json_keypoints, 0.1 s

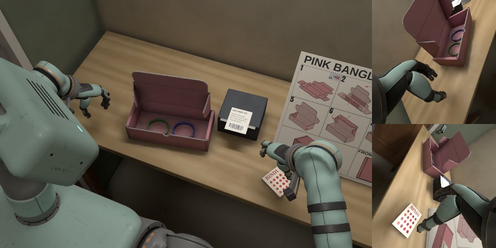R 442 -321 872, 15 -8 -99, 47 88 1, 74, tips 12 -4 105, 18 82 106, 3 82 106. L 417 190 883, -8 3 -100, -90 43 8, 40, tips 13 -13 104, 18 -66 105, 4 -66 105. Base. Camera -44 -327 1743, 49 26 -83, 40 -92 -5
{"right": {"points": [423.5, -311.6, 990.2, 419.8, -362.1, 871.7, 464.2, -279.3, 872.3], "thumb": [12.2, -4.4, 104.9], "index": [17.5, 82.1, 105.5], "middle": [3.1, 82.3, 105.5]}, "left": {"points": [425.9, 186.5, 1002.6, 389.7, 203.2, 885.5, 443.8, 177.6, 880.5], "thumb": [12.6, -12.9, 104.3], "index": [18.1, -65.6, 105.2], "middle": [3.6, -65.6, 105.2]}, "base": [0.0, 0.0, 0.000]}

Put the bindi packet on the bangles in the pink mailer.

{"right": {"points": [422.7, -328.9, 956.8, 416.9, -380.0, 838.6, 463.5, -298.3, 838.5], "thumb": [12.4, -4.4, 104.9], "middle": [3.2, 82.1, 105.5]}, "left": {"points": [425.6, 186.6, 1002.2, 389.5, 203.3, 885.1, 443.4, 177.7, 880.1], "thumb": [12.5, -12.5, 104.2], "index": [18.1, -65.5, 105.2]}, "base": [0.1, -0.1, 0.000]}
